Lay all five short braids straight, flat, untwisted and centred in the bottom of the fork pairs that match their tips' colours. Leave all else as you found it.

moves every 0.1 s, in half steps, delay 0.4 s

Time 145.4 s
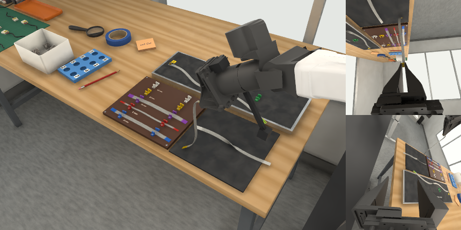C545 R610641403424552462435442550075 L509623380435559549440501420007

L460484614513500518500
L460484621515500517500
L456488621516500519500
L450494616514500520500
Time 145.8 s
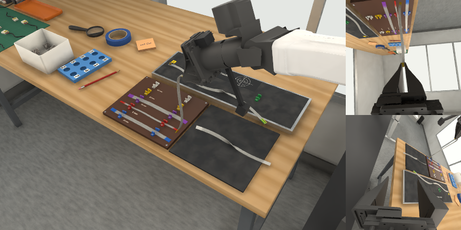C545 R610641403424552462435442550075 L500616395431549553440501420007

L446498609514500520500
L446498597513500518500
L443498585514498515500
L443498569511498514500
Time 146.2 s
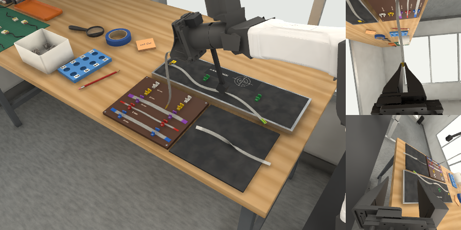C545 R610641403424552462435442550075 L492613417426536557440501420007

L451500555510500513500
L455504543509500511500
L461518532507500508500
L468530524506500506500
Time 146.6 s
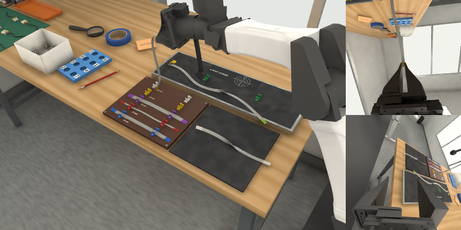C545 R610641403424552462436442550075 L481612436422523559440501420007

L480542514
L492544507
L502540503500500500500
L506536499497500499500
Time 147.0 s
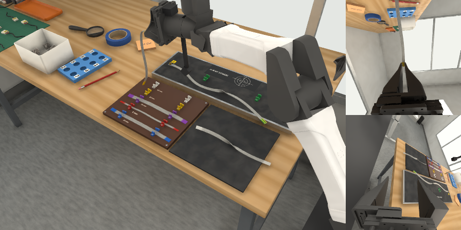C545 R610641403424552462435442550075 L472615445421514560440501420007

L512536493494500494500
L518538487490500487500
L530534480486500480500
L539532472480500474500
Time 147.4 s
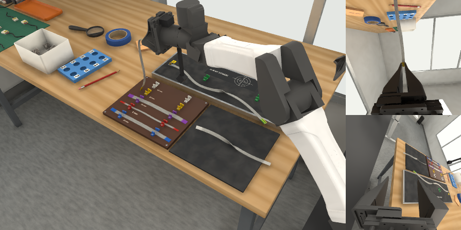C545 R610641403424552462435442550075 L471622446421513560440501420007

L547534465477500469500
L548534463476500468500
L545534466477500469500
L539534472480500474500
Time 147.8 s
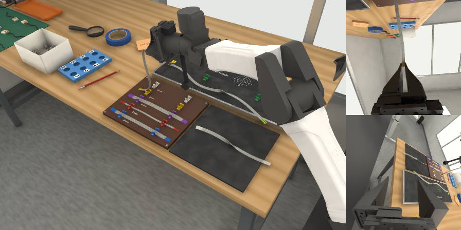C545 R610641403424552462436442550075 L474629444422522559440501420007

L528526481487500482500
L517516490491500489500
L510504497
L504502500
